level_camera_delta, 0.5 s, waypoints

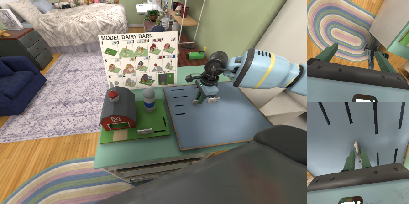R 238 433 379, 0 100 0, -14 0 99, 18. L -464 272 66, 0 100 0, 95 0 31, 110. Base. Head -18 50. Camera 477, 0 77 64, 100 0 0

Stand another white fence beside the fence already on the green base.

R500508500500501500499 L500500500 B500499500
